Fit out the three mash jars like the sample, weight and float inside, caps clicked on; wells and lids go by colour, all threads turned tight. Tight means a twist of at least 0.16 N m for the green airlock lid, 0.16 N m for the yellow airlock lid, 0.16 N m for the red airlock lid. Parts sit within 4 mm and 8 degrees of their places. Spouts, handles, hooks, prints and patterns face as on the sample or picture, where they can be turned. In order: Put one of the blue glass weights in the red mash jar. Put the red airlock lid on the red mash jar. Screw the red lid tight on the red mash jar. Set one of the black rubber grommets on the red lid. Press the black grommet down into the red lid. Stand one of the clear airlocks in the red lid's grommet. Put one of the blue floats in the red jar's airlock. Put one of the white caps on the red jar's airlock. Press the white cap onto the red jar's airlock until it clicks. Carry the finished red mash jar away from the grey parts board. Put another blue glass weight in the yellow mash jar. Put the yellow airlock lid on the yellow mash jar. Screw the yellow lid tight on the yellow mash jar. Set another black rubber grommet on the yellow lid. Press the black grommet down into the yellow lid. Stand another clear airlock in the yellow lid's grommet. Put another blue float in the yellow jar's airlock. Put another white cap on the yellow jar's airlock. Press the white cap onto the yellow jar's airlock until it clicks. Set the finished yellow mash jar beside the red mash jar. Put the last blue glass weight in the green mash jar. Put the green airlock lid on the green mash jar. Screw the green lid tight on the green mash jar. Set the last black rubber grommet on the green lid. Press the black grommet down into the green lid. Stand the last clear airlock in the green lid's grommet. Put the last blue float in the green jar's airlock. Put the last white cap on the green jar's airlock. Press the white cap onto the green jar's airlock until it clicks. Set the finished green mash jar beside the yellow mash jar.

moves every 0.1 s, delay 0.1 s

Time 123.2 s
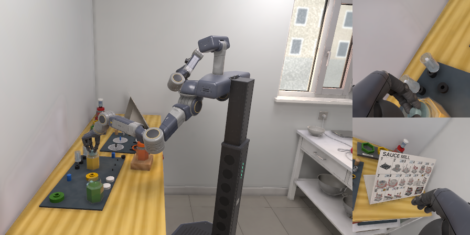C518 R515590726500600500414500551096t515488623i521606624m504606625r487607622l472604602e507578661 L400663581499600500590501456007t515464624i524443626m506441625r490458556l478458551e487620524

Lt500502500i499498500m500498500r500501500
Lt500502500i499498500m500498500
hold
Li500499500
Lm500498500
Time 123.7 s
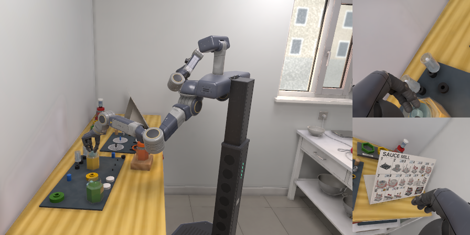C518 R515590726500600500414500551096t515488623i521606624m504606625r487607622l472604602e507578661 L400662581499600500590501456012t515467624i524441626m506440625r490459556l478458551e487620524

L502498501
L502497501
L501496500
L501493500i500498500m500502500r500501502l500501501
L502489500m500501501r500501506l500502505
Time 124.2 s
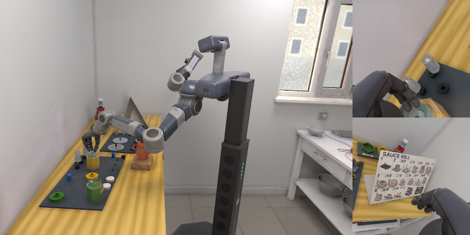C518 R515590726500600500414500551096t515488623i521606624m504606625r487607622l472604602e507578661 L400661581499600500590501456013t515467624i524440625m506438625r490459556l478458551e487620524

L502488501i500499500l501502505e497492498
L501489500l501502504
L501493500t500501500r500500502l500500504
Lr500500502
Lr500500502l500500502
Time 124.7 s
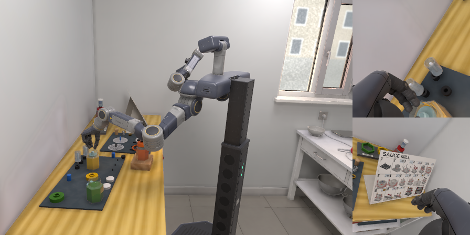C518 R515590726500600500414500551096t515488623i521606624m504606625r487607622l472604602e507578661 L400657581499600500590501456014t515467624i524439625m506439626r490460563l478461558e486617523

Lr500500502
L502499500t500504500i500496500m500496500r500500502
L503499496500497500500t500512500i500488500m500487500
L504499490500494500500t500520500i500480500m500480500l500500501
L505499485500492500500t500522500i500478500m500478500
L505499481500490500500
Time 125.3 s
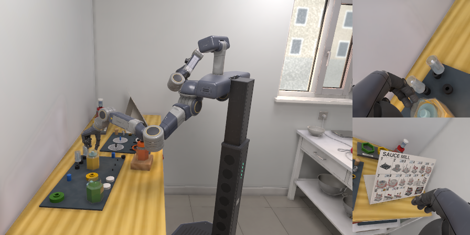C518 R515590726500600500414500551096t515488623i521606624m504606625r487607622l472604602e507578661 L401657579500600500592500460039t515479625i524426626m506426626r490460566l478461559e487617523

L506501480500489500500
L506504481500488500500
L505508483500488500500
L505511484500488500500e509504497
L505512484500488500500
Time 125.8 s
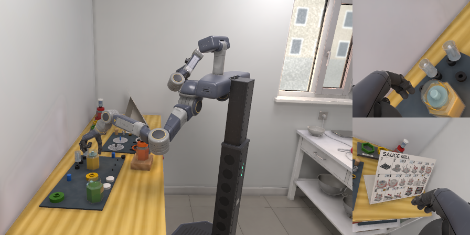C518 R515590726500600500414500551096t515488623i521606624m504606625r487607622l472604602e507578661 L403659569500600500598500480068t515494624i524412626m506412626r490460566l478461560e493620520

L505513484500488500500
L505514485499489500500
L505514485499489500500
L505514485500488500500
L505515485500488500500
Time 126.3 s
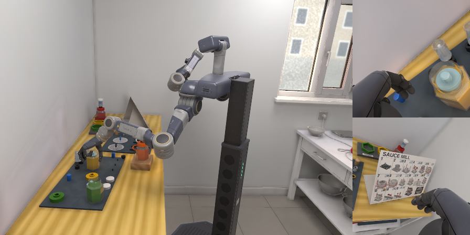C518 R515590726500600500414500551096t515488623i521606624m504606625r487607622l472604602e507578661 L405667560500600500600500502068t515495624i524412626m506412626r490460566l478461560e499624519

L504515486500489500500
L504514487500490500500
L504510490499491500500e503504501
L503506493499494500500
L502502496500497500500
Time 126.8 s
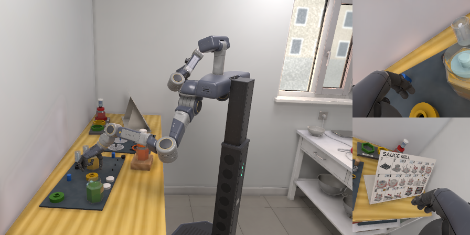C518 R515590726500600500414500551096t515488623i521606624m504606625r487607622l472604602e507578661 L407675553500600500598500522068t515495624i524412626m506412626r490460566l478461560e502629521

hold
hold
L501499501
L501500501
L501505501
L502510501
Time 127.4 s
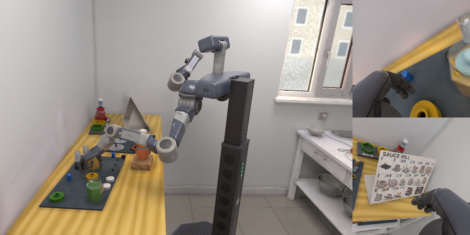C518 R515590726500600500414500551096t515488623i521606624m504606625r487607622l472604602e507578661 L407676552500600500597500525068t515495624i524412626m506412626r490460566l478461560e502629521

L502513501
L501514501
L501513500
L502511501
L502506500
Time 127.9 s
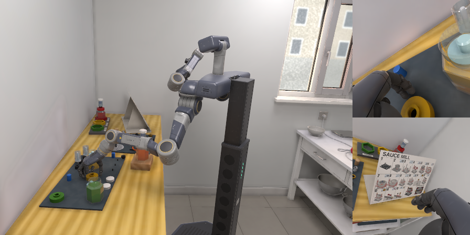C518 R515590726500600500414500551096t515488623i521606624m504606625r487607622l472604602e507578661 L407684552500600500597500525068t515495624i524412626m506412626r490460566l478461560e503633523

hold
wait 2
Lt500494500i500504500m500505500
hold
Lt500495500i500505500m500505500
Lt500496500i500505500m500505500
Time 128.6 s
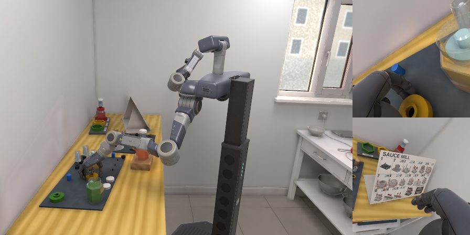C518 R515590726500600500414500551096t515488623i521606624m504606625r487607622l472604602e507578661 L407685552500600500597500525061t515490624i524415626m506415626r490460566l478461560e504633523

Lt500496500i500505500m500505500
Lt500501500i500505500m500500499
Lt500490500m500504499r500500499l501500499
Lt501478497i499508499m500509498r500500497l501500497
Lt502469494i499512498m500514497
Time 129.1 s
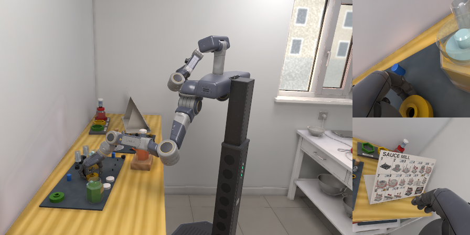C518 R515590726500600500414500551096t515488623i521606624m504606625r487607622l472604602e507578661 L407685552500600500597500525056t515489625i524419626m506419625r490460566l479461560e504633523

Li498513498r500500497l501500497
L501494501500499500500t502471494i498516498m500517497r500500497l501500497
L500485503500496501500e494494498
L500478506500492501500m500516496r500500497l500500498
L499473509500487500500
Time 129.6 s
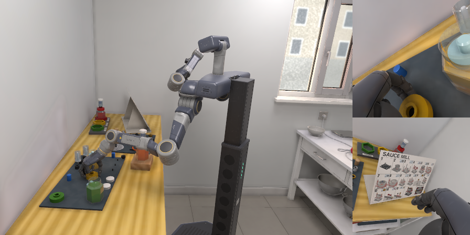C518 R515590726500600500414500551096t515488623i521606624m504606625r487607622l472604602e507578661 L407682553500600500596500527053t515487625i524420625m506419626r491460561l480461555e503632523

L499471511500483500500t502470493r499499497l500499498
L499471512499482500500
L498472513499483500500e472489510
L498473514500483500500i499515498r500499499l500499499e471488512
L498476515500483500500e471489515
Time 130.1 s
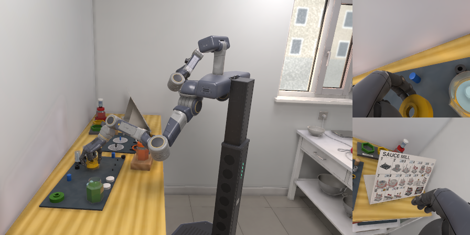C518 R515590726500600500414500551096t515488623i521606624m504606625r487607622l472604602e507578661 L405668558500600500584500554053t515487624i524420625m506420625r490459558l479460553e491629526

L497480517500483500500e470490519
L496483520500482500500r500499499l500499499
L496488523500482500500
L496493527500483500500
L495497530500483500500
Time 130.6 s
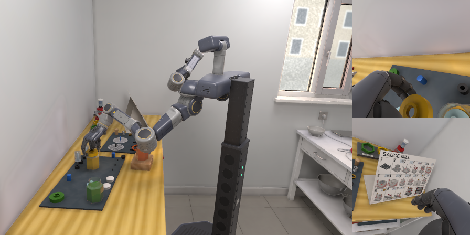C518 R515590726500600500414500551096t515488623i521606624m504606625r487607622l472604602e507578661 L403658568500600500562500578053t515487624i524420625m506420625r490458556l478458551e476624537

L495499528499484500500
L496499523499487500500
L498499515500488500500
L500499506500486500500e491495516
L501499501500480500500e489488515
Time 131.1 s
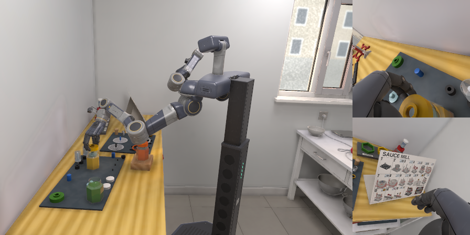C518 R515590726500600500414500551096t515488623i521606624m504606625r487607622l472604602e507578660 L400657581500600499538501593053t515487624i524420625m506420625r490458556l478458551e465622553

L502499500500471500500e482466513
L502499500500465500500e479453515
L501498499500462501500e482455521
L501498500500466501500e487468525
L501498500500475501500e492480521
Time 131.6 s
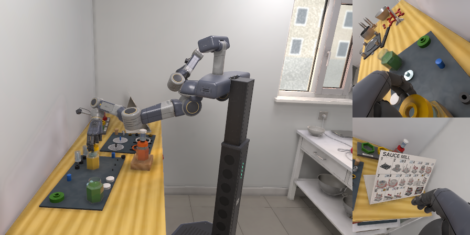C518 R515590726500600500414500551096t515488623i521606624m504606625r487607622l472604602e507577660 L400658581501600499484501599053t515487624i524420625m506420625r490458556l478458551e456606561

L502498500501485500500
L502498500501494500500
hold
hold
hold
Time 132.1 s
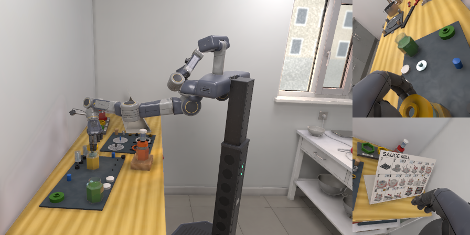C518 R515590726500600500414500551096t515488623i521606624m504606625r487607622l472604602e507577660 L400657581500600500459500591053t515487624i524420625m506420625r490458556l478458551e454600566

hold
hold
Le499497502
L503499501
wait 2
L501499500
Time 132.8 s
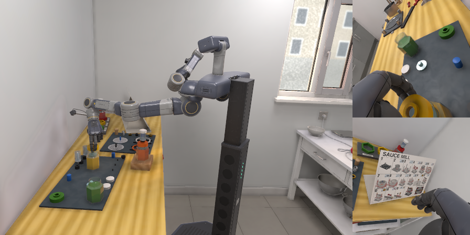C518 R515590726500600500414500551096t515488623i521606624m504606625r487607622l472604602e508578661 L400657582500600500459500591053t515487624i524420625m506420625r490458556l478458551e454600566

L501500500t503470494r499499500
L501503499
L500507498500500499500
L501509499
L502509500
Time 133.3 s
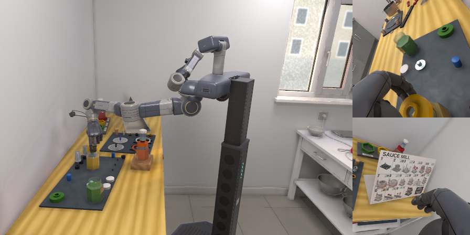C518 R515590726500600500414500551096t515488623i521606624m504606625r487607622l472604602e508578661 L399660581501600500459501591053t516487625i524420625m506420625r489457556l478458551e454601567

L502509500
L501507500500502500500
L501504500501509500500
L502503500501519500500
L501503500500533500500e506496474
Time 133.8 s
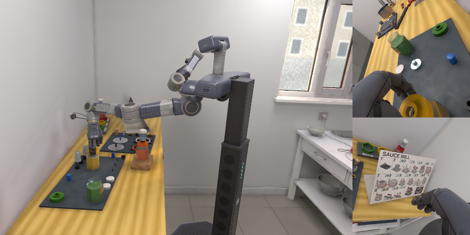C518 R515590726500600500414500551096t515488623i521606624m504606625r487607622l472604602e507578661 L399663581501600500468500595052t516487624i524420625m506420625r489457556l478458551e454603566

L501503500500545500500
L501503500500550500500e513492460
L501503500501550500500
L501503500500550499500e519491460
L502503501500551499500e523489459
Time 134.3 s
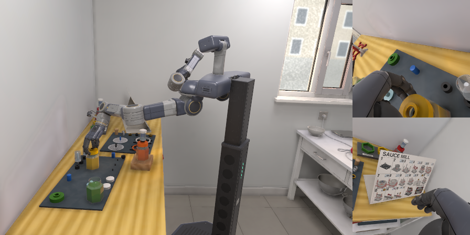C518 R515590726500600500414500551096t515488623i521606624m504606625r487607622l472604602e507578660 L399663581501600500548500588053t517487624i524420625m506420625r489457556l478458551e460599547

L502503501500551500500
L502503501501551500500t500470494e529494462
L503503501501551499500
L503503500500549499500e525492474
L503503500500543500500e517488483
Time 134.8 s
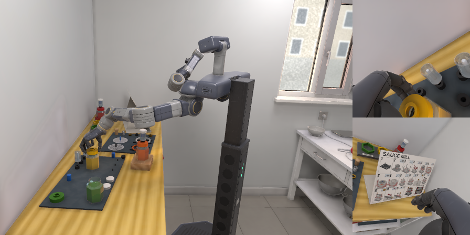C518 R515590726500600500414500551096t515488623i521606624m504606625r487607622l472604602e507578661 L399663581501600500599499513053t516487624i524420625m506420625r489457556l478458551e474594527

L503503500500537500500
L503503500500533499500
L502503500501532499500
L502503500501532500500
L502503500500532500500
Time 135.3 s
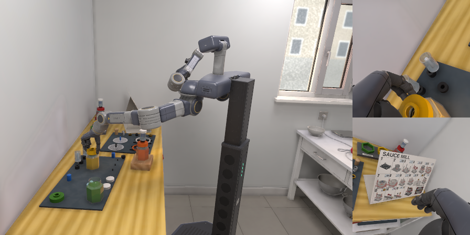C518 R515590726500600500414500551096t515488623i521606624m504606625r487607622l472604602e507578661 L399663581500600500586500450053t515487624i524420625m506420625r489457556l478458551e481593521

L502503500500535499500e497540509
L502503500500540499500
L502503499500545499500
L502503500500549499500
L502503500500549499500
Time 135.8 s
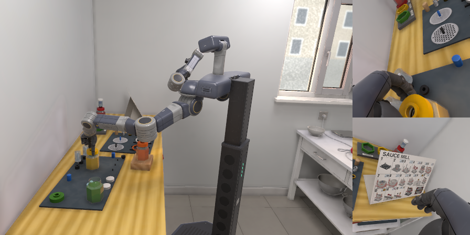C518 R515590726500600500414500551096t515488623i521606624m504606625r487607622l472604602e507578661 L399663581500600500531500405053t515487624i524420625m506420625r489457556l478458551e478608527

L502503500500548500500
L502503500500544500500
L502502501500535499500
L502502501499524499500
L503502501499513500500
